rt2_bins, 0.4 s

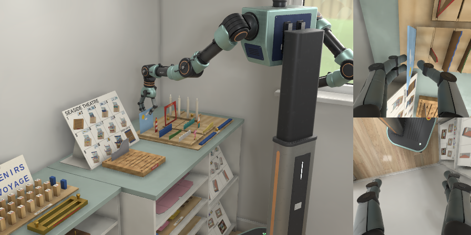R 95 -255 70, 0 0 -100, 94 34 0, 126, tips 0 -75 146, 12 74 147, -12 74 147. L 628 376 134, 9 5 -100, -87 -49 -10, 20, tips 0 19 145, 12 -18 147, -12 -18 147. Base. Camera -1395 1496 882, 79 -52 -32, -54 -84 0

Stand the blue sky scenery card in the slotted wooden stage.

0 128 128 128 128 128 128 0 128 128 128 128 128 128 128 128 128 128 128 128 128 128 128 237 128 123 128 128 134 128 128 135 128 128 128 128
